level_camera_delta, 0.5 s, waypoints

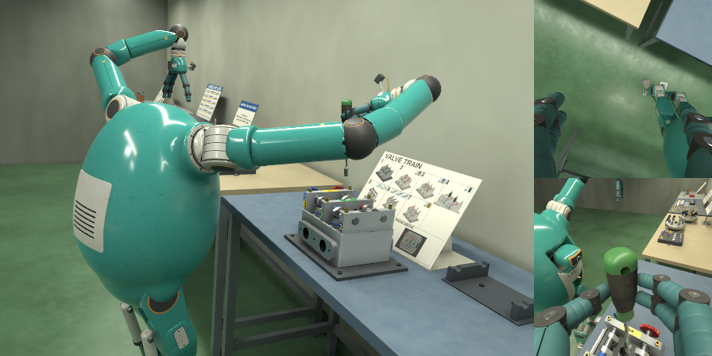R 253 125 1336, -71 40 58, 62 -2 78, 25, tips 0 -21 145, 12 22 146, -12 20 146. L -343 144 1801, 0 100 0, 71 0 -71, 126, tips 0 75 145, 12 -74 147, -12 -74 147. Base. Camera 1400, 2 24 97, 100 -7 0

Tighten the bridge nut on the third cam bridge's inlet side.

R499499501500500500486t500527487i500479492m500479492 L500501501500500500500 B433473401
